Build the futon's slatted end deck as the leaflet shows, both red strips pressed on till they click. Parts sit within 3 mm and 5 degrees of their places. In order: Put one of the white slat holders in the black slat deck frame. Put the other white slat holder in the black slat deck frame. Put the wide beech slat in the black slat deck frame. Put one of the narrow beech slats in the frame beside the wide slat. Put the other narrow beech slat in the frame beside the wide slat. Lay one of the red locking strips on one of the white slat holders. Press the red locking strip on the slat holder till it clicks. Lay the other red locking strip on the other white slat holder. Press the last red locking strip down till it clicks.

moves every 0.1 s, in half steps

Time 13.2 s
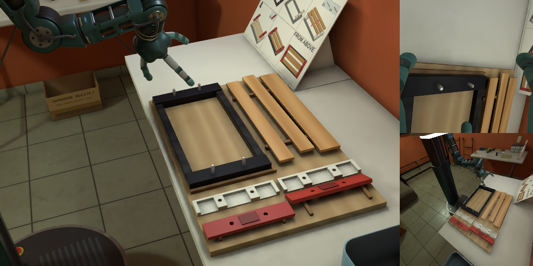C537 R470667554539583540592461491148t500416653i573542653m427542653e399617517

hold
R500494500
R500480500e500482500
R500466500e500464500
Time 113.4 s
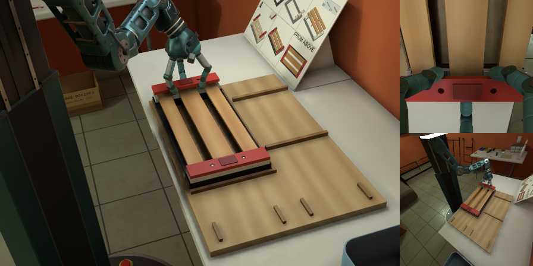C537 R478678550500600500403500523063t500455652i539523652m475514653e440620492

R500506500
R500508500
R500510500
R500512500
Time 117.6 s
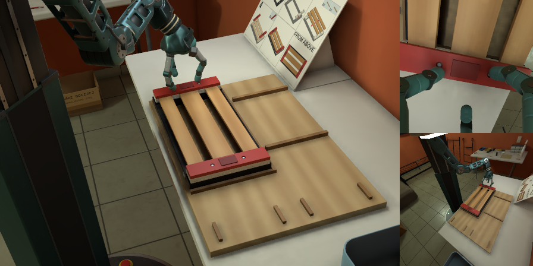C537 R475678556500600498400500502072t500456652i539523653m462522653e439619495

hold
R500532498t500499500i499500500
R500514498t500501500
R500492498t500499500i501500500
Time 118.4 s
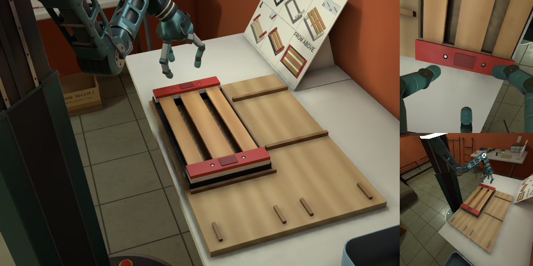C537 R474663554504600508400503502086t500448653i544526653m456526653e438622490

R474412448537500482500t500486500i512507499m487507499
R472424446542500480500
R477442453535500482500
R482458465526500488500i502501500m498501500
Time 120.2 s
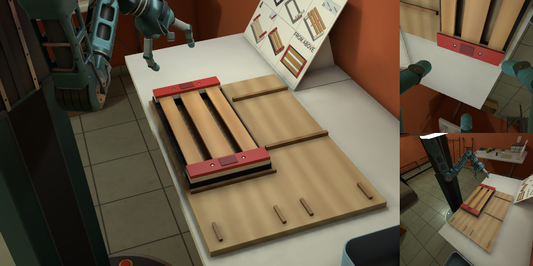C537 R468646542518591538402517506110t500437653i555532652m445532652e430628465

done
